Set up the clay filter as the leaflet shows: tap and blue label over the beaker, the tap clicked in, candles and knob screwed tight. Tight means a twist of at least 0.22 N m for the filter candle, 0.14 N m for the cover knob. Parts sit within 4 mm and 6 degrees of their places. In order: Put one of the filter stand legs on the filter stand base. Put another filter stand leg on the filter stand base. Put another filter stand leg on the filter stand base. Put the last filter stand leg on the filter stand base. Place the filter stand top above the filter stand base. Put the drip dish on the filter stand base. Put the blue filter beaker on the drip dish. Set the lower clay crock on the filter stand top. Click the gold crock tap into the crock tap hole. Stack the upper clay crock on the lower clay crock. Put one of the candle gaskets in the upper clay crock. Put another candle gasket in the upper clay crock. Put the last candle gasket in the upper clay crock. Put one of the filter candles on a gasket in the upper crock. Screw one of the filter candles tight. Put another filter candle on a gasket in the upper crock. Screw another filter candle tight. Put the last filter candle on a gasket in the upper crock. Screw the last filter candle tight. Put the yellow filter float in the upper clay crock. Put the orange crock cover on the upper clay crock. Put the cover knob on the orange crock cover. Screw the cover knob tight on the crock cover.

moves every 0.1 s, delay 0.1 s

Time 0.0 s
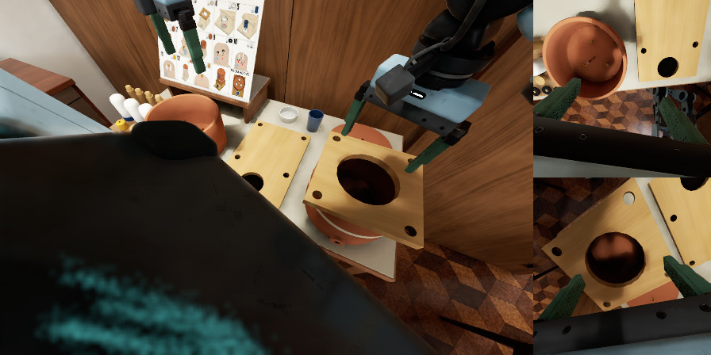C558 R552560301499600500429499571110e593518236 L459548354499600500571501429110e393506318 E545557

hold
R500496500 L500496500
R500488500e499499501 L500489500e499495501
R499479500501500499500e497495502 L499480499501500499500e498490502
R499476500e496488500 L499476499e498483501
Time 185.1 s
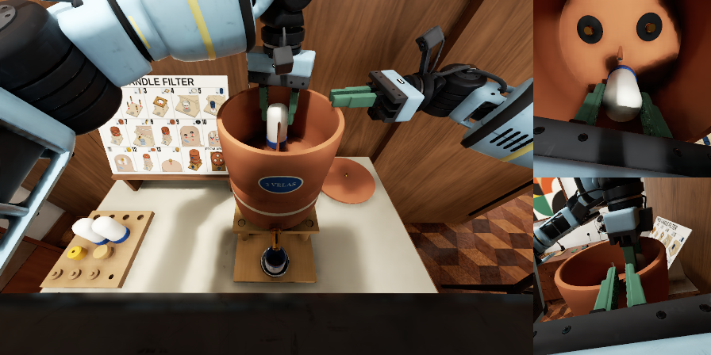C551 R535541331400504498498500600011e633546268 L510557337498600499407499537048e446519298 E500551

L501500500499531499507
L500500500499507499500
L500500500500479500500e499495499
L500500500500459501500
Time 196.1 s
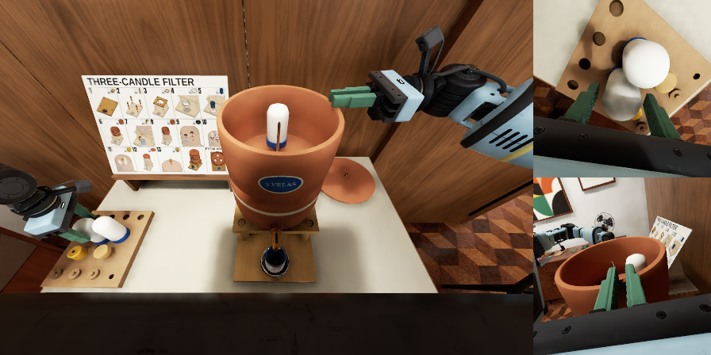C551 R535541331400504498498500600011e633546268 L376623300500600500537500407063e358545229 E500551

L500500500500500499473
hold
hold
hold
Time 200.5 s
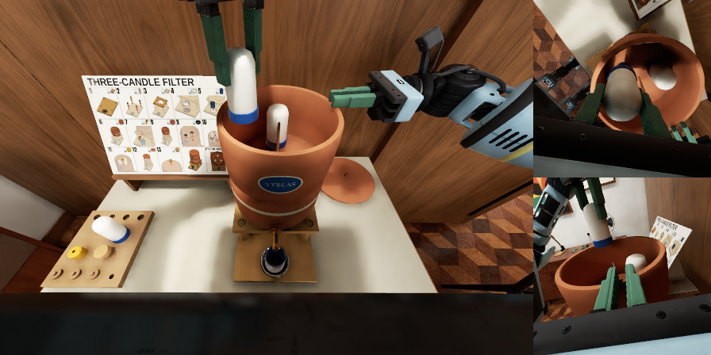C551 R535541331400504498498500600011e633546268 L494529319499600499568501574047e429492284 E500551

hold
hold
hold
L501507500
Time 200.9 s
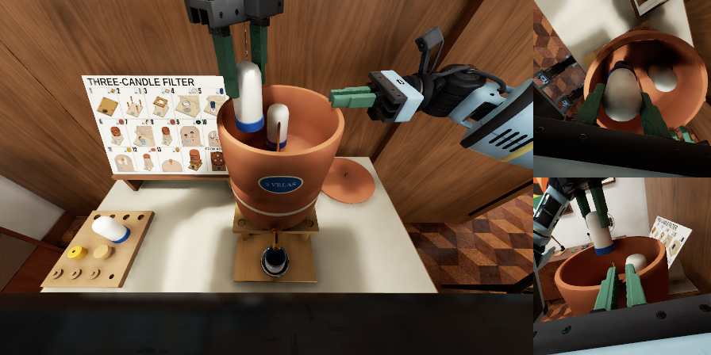C551 R535541331400504498498500600011e633546268 L496532319500600499566501575047e429493285 E500551

L502515499e499502501
L503522498500500501500
L503527497
L504530497501500500500
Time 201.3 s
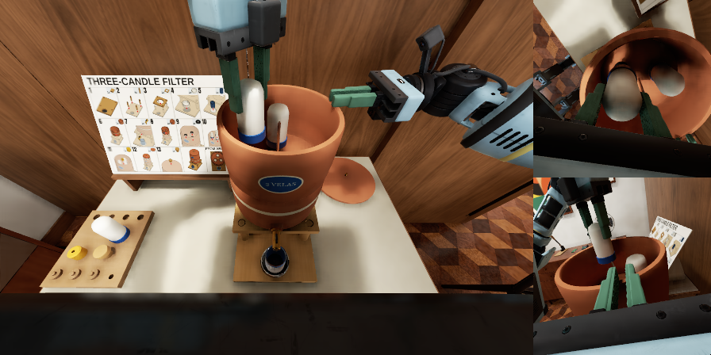C551 R535541331400504498498500600011e633546268 L497541318499600500566501575047e428495286 E500551

L503529497
L502523498
L502517498
L502509499
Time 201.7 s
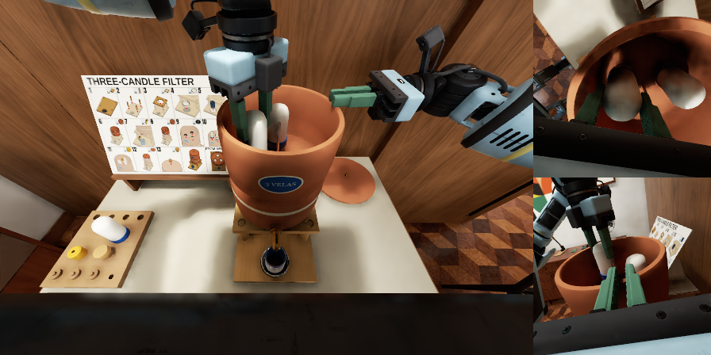C551 R535541331400504498498500600011e633546268 L498551317499600500566500575047e427498288 E500551

hold
hold
L500503500
L500506501e501499500
L499507501
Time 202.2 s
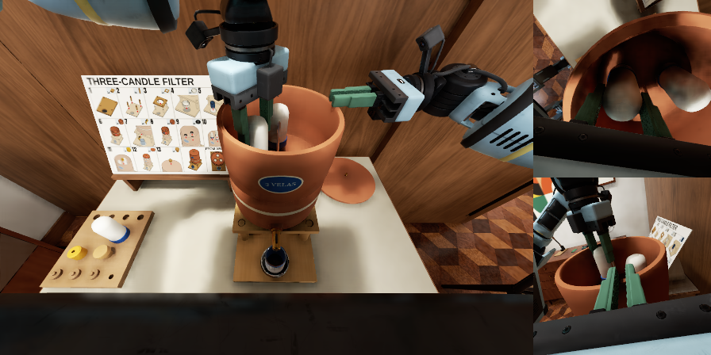C551 R535541331400504498498500600011e633546268 L498553316499600501566500575047e427500289 E500551

L499507500
L500507500
L500505500
hold
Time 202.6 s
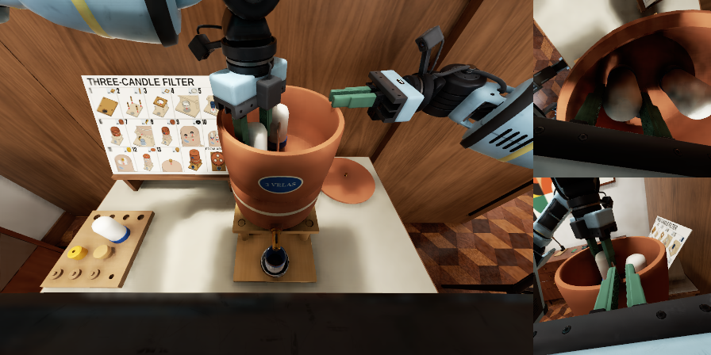C551 R535541331400504498498500600011e633546268 L498556317499600501566500575047e427500289 E500551

hold
L500501500500508500507
L501501500500518500500
L501501500500533500500
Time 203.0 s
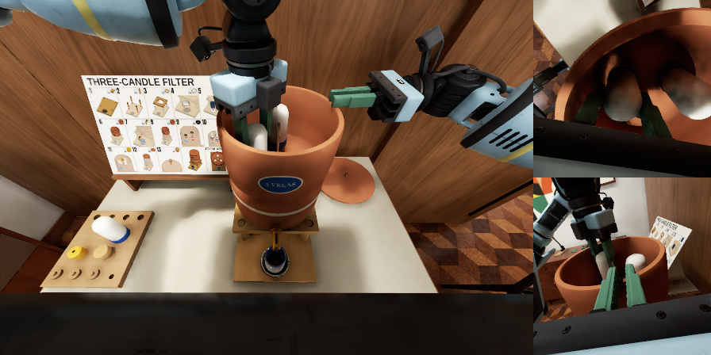C551 R535541331400504498498500600011e633546268 L498557317499600501570500572047e427501289 E500551

L501501500499547500500e498510505
L501501500499553500500
L501501500500554500500
L501501500500554500500e499513506
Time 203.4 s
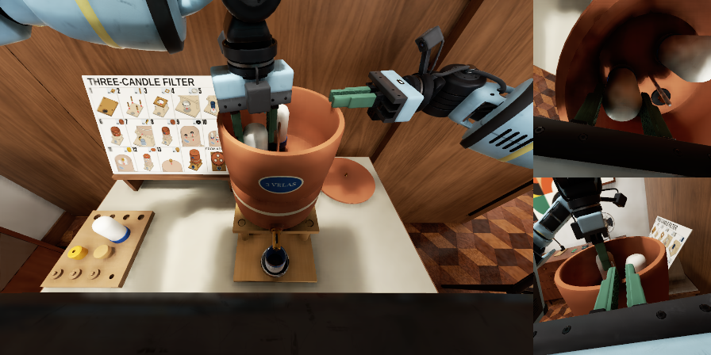C551 R535541331400504498498500600011e633546268 L498557317499600501599501517048e426505292 E500551

L501500500499554500500
L501500500499554500500e501511505
L501500500500555500500
L501500500500555500500
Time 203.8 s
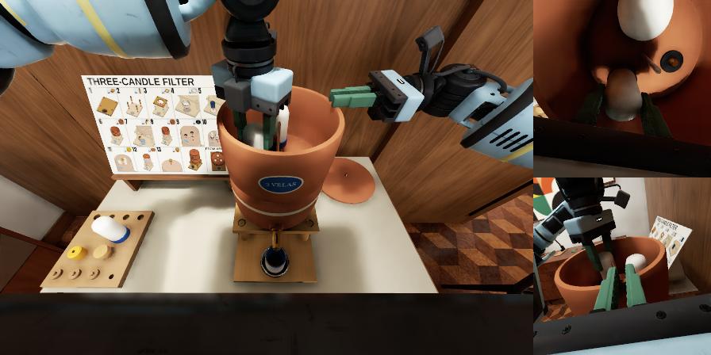C551 R535541331400504498498500600011e633546268 L498557317499600500580501440048e426510294 E500551

L501500500500554500500e502509504
L501500499500554500500
L501500499500554500500e500508503
L501500499500554500500
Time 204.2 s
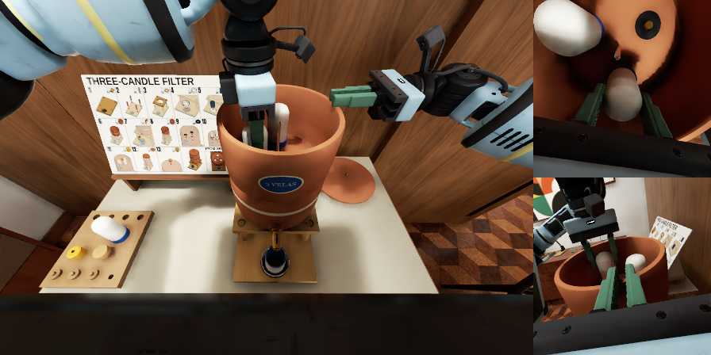C551 R535541331400504498498500600011e633546268 L498556317499600500500500400047e426516296 E500551

L501500499500554500500
L501500499500555500500e501508503
L501500499500555500500
L501500499500554500500
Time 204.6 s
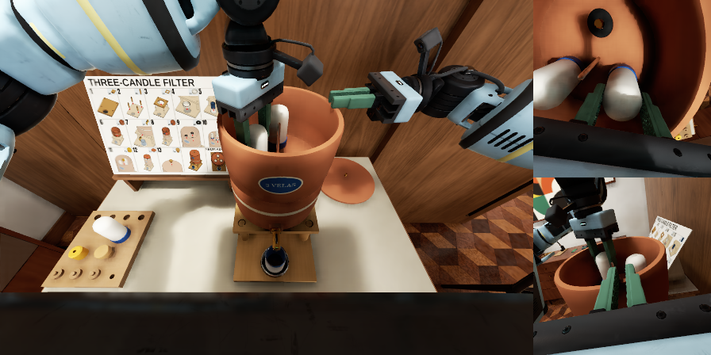C551 R535541331400504498498500600011e633546268 L498557317499600500426500433047e426520297 E500551

L500500499500554500500e500508502
L500500499500554500500
L500500499500554500500e499496499
L500500499500554500500e498493498
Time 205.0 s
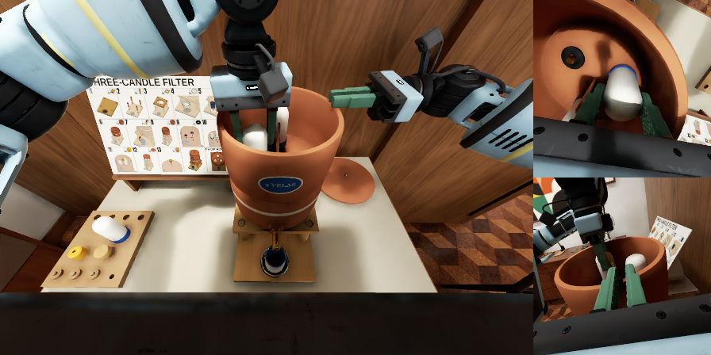C551 R535541331400504498498500600011e633546268 L498557317499600501400499498047e427523298 E500551

L500500500500554501500
L500500500500554501500
L500501500500550501510e502507502
L500501500500531501508e501500500
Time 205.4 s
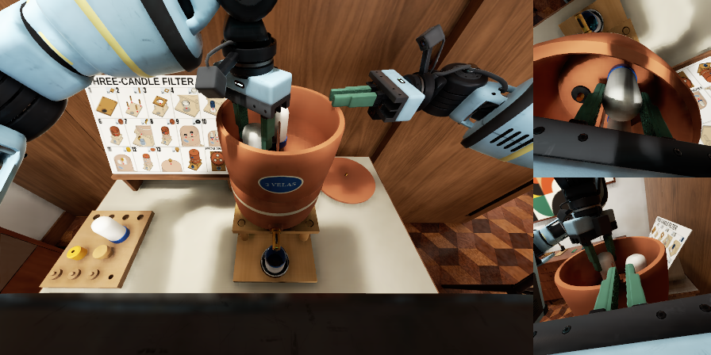C551 R535540331400504498498500600011e633546268 L498557317499600501430499572048e427523298 E500551

L500500500500507500500e497490497
L500500500500478500500e498485496
L500500500500455500500
L500499501500447499500e498490497
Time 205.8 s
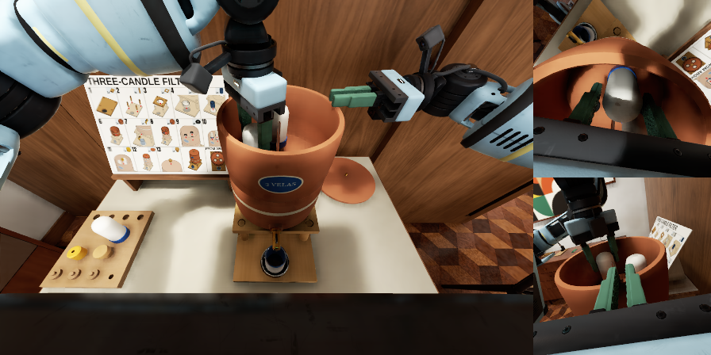C551 R535541331400504498498500600011e633546268 L498557316499600501440499580056e426520297 E500551

L500501501500446500500
L500500501500445500500e498490496
L500501500500445500500
L500499501500446499500e499489496
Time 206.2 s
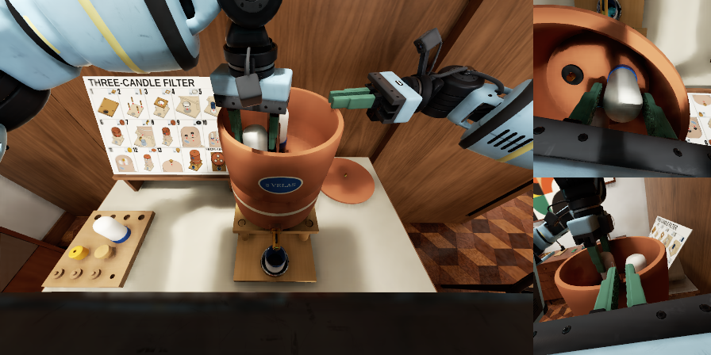C551 R535541331400504498498500600011e633546268 L498558317499600500401499510056e426517296 E500551

L500500500500446499500
L500500501500445500500e500490496
L500500500500446500500
L501500500500446500500e501488495
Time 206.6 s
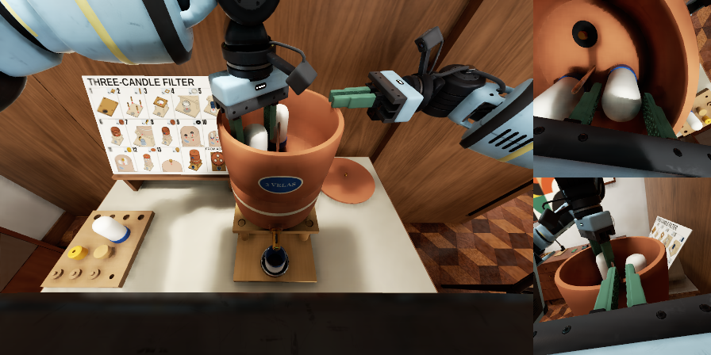C551 R535541331400504498498500600011e633546268 L498557317499600501426500433056e426512294 E500551

L500500500500446500500
L500500501500447500500
L500500501500447499500
L500500501500447499500
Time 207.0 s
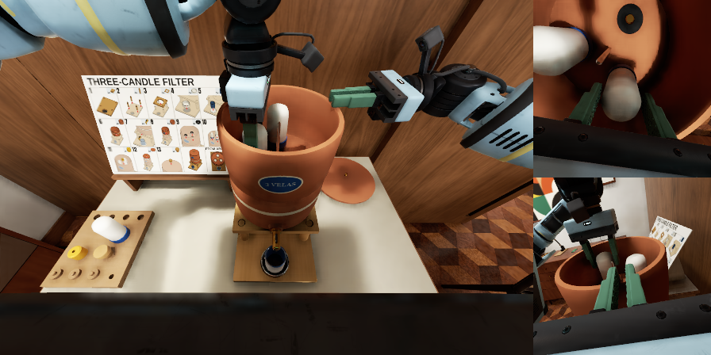C551 R535541331400504498498500600011e633546268 L498557317499600501499501400056e426507293 E500551

L500500500500446500500e502488494
L500500500500446500500
L500500500500446500500e503486493
L500500501500446500500
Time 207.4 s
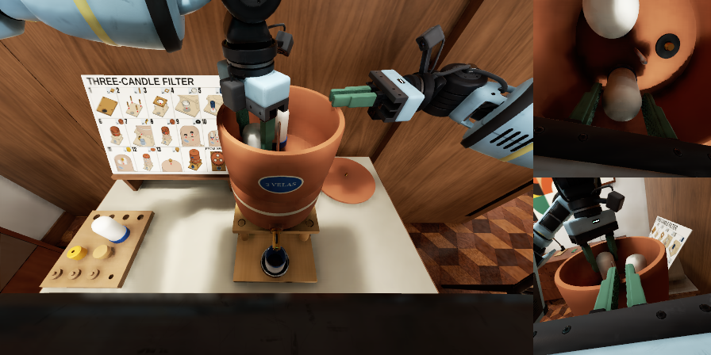C551 R535541331400504498498500600011e633546268 L498557316499600501573501431056e426502290 E500551

L500500501500446500500e504486492
L500501500500445499500
L501500500500445499500e504485491
L500500501500446500500
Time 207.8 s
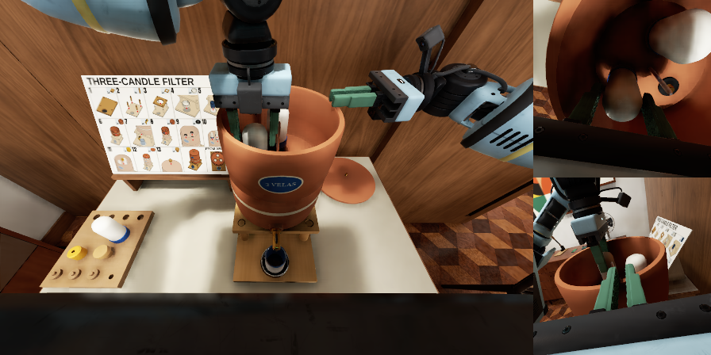C551 R535541331400504498498500600011e633546268 L498557316499600500598501519056e428495286 E500551

L500500501500446500500e506484489
L500500500500446500500
L500499500500446500500
L500500501501446500500e509484488
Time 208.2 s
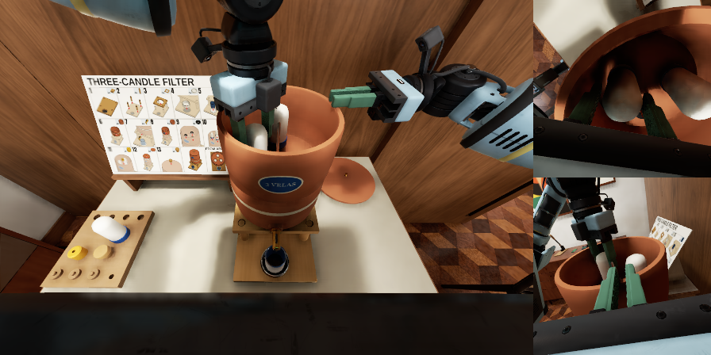C551 R535541331400504498498500600011e633546268 L498557317499600500552500585056e432489282 E500551

L500500501501448500500
L500500500500466500500
hold
L500500501
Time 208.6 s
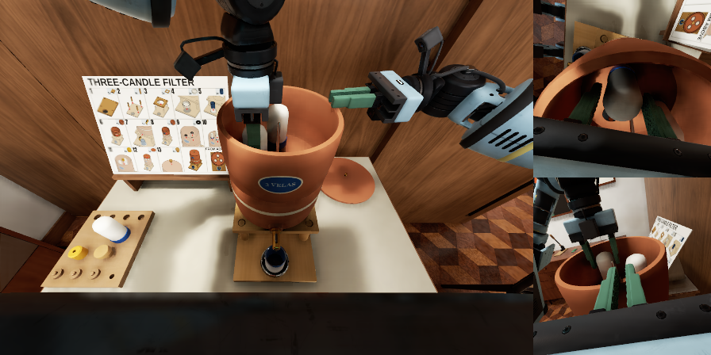C551 R535541331400504498498500600011e633546268 L498557317499600500495499600056e434485278 E500551

hold
L501500500500500500488
hold
L500501500500503500500e497504503
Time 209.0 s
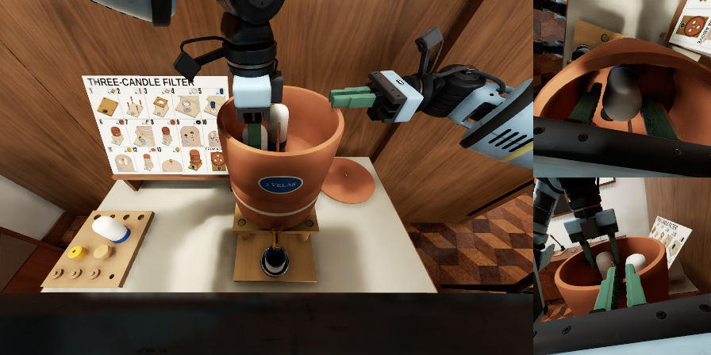C551 R535541331400504498498500600011e633546268 L498557317499600500493499600049e434485278 E500551

L500501500500521500500e487519515
L500500500500542500500
L500500500499551500500
L500500500499553500500
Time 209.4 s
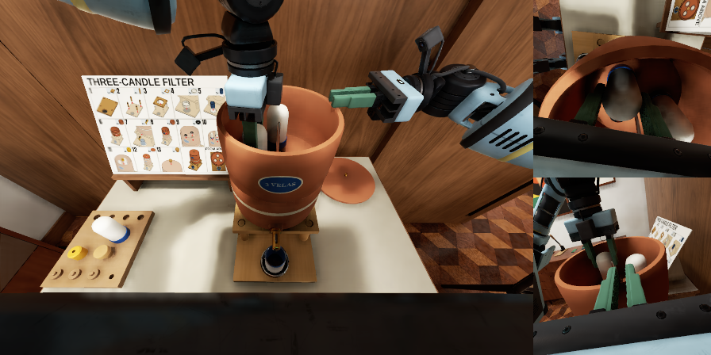C551 R535541331400504498498500600011e633546268 L498557317499600501525500597047e431491283 E500551

L500500500499553500500
L500500500499553500500e495514508
L500500500499552500500
L501500500500552500500e497512507
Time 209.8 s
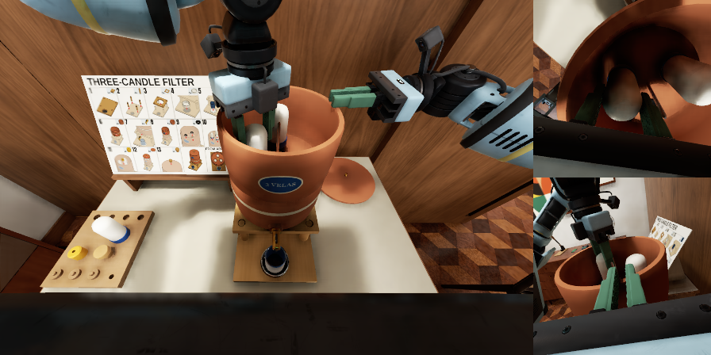C551 R535541331400504498498500600011e633546268 L498557317499600501588500548047e427498287 E500551

L501500500500553500500
L500500500499553500500
L500500500499553501500e499512506
L501500500500552501500
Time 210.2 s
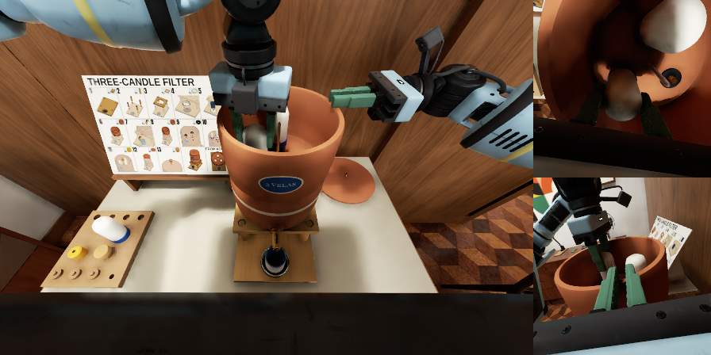C551 R535541331400504498498500600011e633546268 L498557317499600501595501470047e426504291 E500551

L501500500500551500500e500506503
L501500500500551500500
L501500500500552500500e501508504
L501500500500552500500
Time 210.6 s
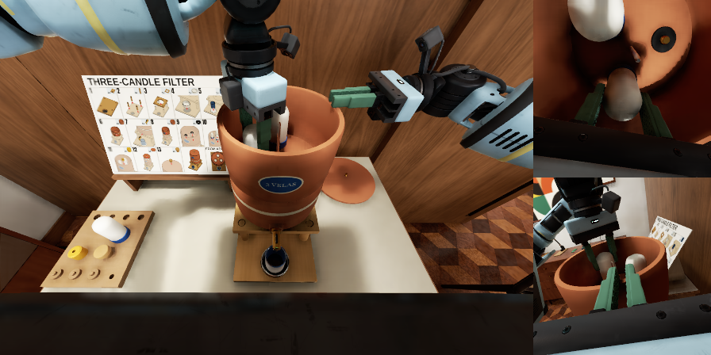C551 R535541331400504498498500600011e633546268 L498557317499600501545501411047e426508293 E500551

L501500500500553500500e500509504
L501500500500553500500
L501500500500553501500
L501500500500553501500e502510504
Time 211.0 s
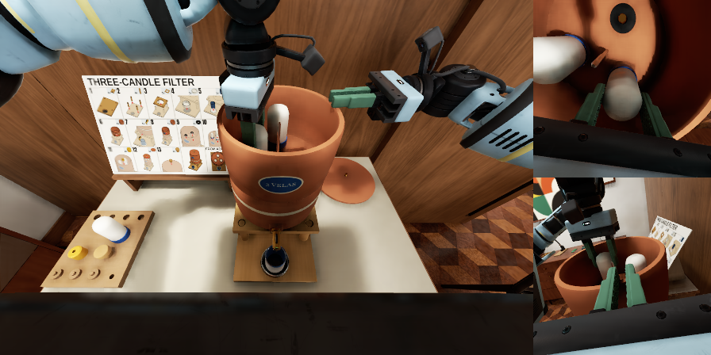C551 R535541331400504498498500600011e633546268 L498557317499600500458500409047e426514295 E500551

L501500500500553500500
L501500500500552500500e500509503
L501500500500552500500
L501500500500553500500e501508503
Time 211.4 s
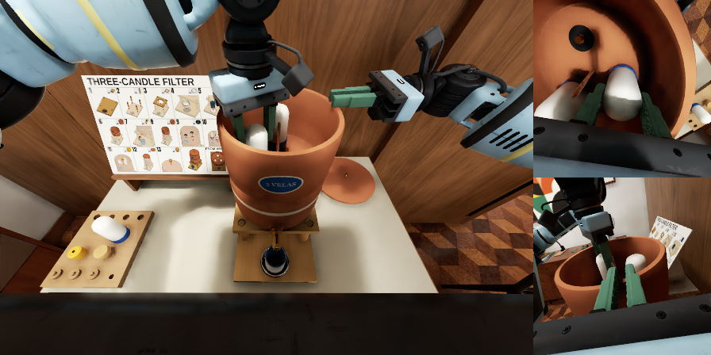C551 R535541331400504498498500600011e633546268 L498557317499600501405499468047e426518297 E500551

L501500500499553500500
L500500500499553500500e501506502
L500500500500553500500
L500500500500551500510
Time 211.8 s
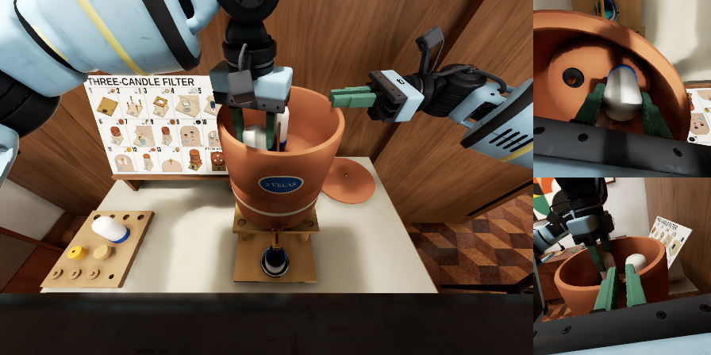C551 R535541331400504498498500600011e633546268 L498557317499600500412499547047e426521298 E500551

L500500500500534500508
Le499497499
L501501500500484500500e499483496
L500500500500459500500
